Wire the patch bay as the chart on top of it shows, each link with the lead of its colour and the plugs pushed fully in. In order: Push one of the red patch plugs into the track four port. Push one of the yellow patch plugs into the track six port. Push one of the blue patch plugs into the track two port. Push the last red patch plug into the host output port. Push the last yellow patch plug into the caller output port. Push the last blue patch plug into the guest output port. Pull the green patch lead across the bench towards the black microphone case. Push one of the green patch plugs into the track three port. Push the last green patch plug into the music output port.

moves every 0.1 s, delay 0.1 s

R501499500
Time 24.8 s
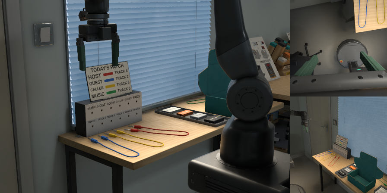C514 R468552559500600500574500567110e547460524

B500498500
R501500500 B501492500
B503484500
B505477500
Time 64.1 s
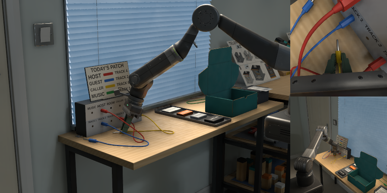C514 R478638664464593489472500596013e560518644

R506472501500516500500
R507466501500526500500
R508463501500531500500
R509464502500534500500
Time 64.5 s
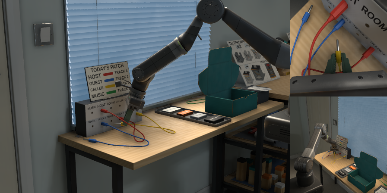C514 R480625665462593500501500600013e566506639

R510467505500535500500
R511474509500534500500
R511487517500532500500
R509499522500527500500
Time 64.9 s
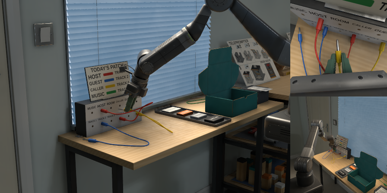C514 R484614667466593517545500590013e570500635

R503503521500518500500
R497503516500509500500
R497502508
hold
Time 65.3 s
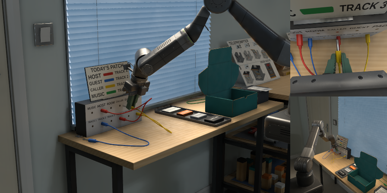C514 R485615676473593525568500573013e569503638

hold
hold
hold
R498500504499501499500
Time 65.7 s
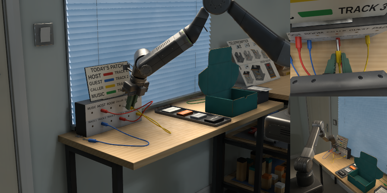C514 R484615676473593525568500573013e569503638

R494501507
R493501508499500499500
R493499508
R491498509
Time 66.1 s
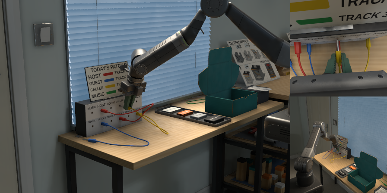C514 R482615679475594524569500573013e567505639

R490498511
R490498510501500501500
R489497511503500503500
R489497511503500504500
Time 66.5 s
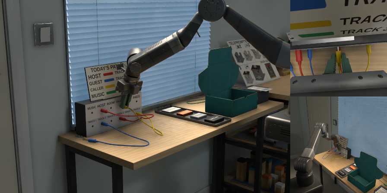C514 R478615682475594524569499573014e565509641

R487497513
R491497510
R494497507
R498499502501500502500
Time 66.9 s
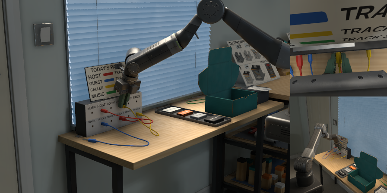C514 R476615684474593525569500573014e564511642

R503500498499500500500
R504500498
hold
hold
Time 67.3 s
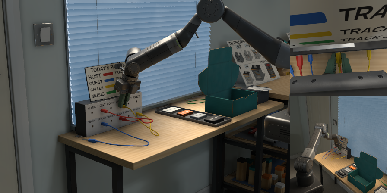C514 R476615684474593524569500573013e564510642

R502498500500500500500
hold
R502498499
hold
R501499500
hold
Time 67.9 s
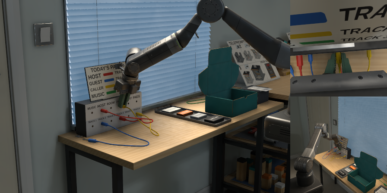C514 R476615684474593524569500573013e564510642

hold
hold
R502499499500500500517
hold
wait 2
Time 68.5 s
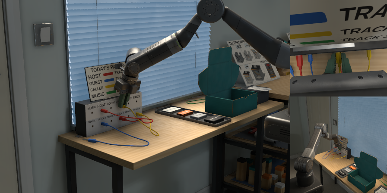C514 R476615684474593525569500573013e564510642

hold
R501498500
R502497499
R505491495
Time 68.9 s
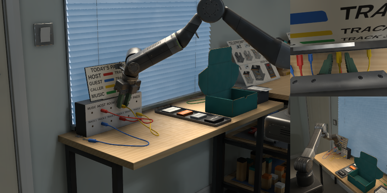C514 R476614683474593524569500573030e564510642

R504486487500499500500
R494486469500496500500
R482490452500494500500
R475494444500492500500
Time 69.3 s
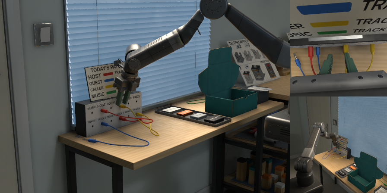C514 R474610674473593523566500575030e566507638

R473497442500491500500
R472500442500491501500
R473507443501491501500
R477522452501491501500
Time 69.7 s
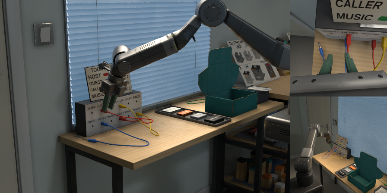C514 R461609648470593520555500583030e562513626

R483533464500491501500
R491531480499493501500
R497521491500496501500
R500510497
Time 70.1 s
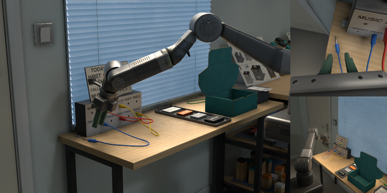C514 R454622635467593517545500589030e556525618

hold
hold
R501500501
R498506502500498500500
R494514504500496500500
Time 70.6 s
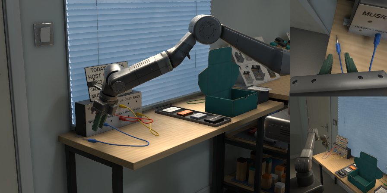C514 R454624634467593517545500589030e556527617

R491524505500496500500
R489528506500497500500
R492523504
R496513503
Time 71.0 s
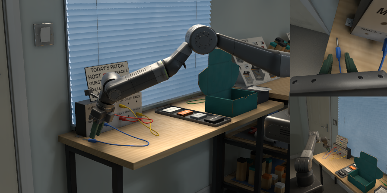C514 R450635637466593515540499592030e551541619

R499505501
hold
hold
R501499500500500501470
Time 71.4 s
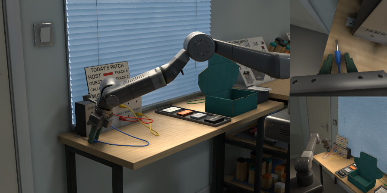C514 R449638637466593515540499592030e551542619

hold
hold
hold
hold
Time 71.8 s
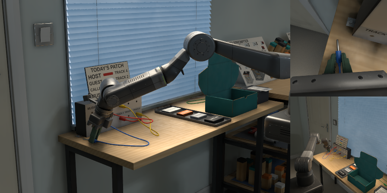C514 R449638637465593515540500592014e551542619

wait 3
R503489499
R506478499500501500500
R511461501500503500500
R518449504500506500500
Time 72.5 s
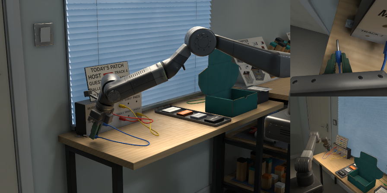C514 R450632637466593516541500591014e552538619

R526444511500507500500
R533451520500508499500
R539468533500509499500
R544485543500508500500
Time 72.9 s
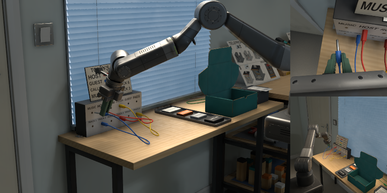C514 R462610644467593519551500586014e561515621

R546495549500508500500
R546498549500508500500
R546499548500507499500
R544501548500507499500
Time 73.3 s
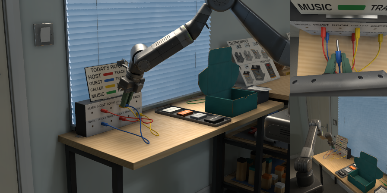C514 R482608664470593523561500579014e570500631

R535508544500507500500
R523515538500507500500
R508514526
R496509516501502500500
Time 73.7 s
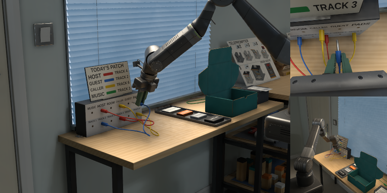C514 R495614683473593525568501573014e573497642

R495503507
hold
hold
hold
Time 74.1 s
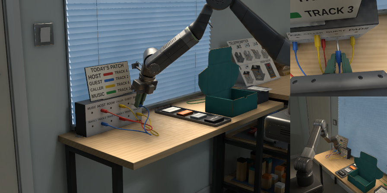C514 R493615685473593526569500572014e572499643

R498499503499500499500
R494500506
R493500508
R493499508
R491498509
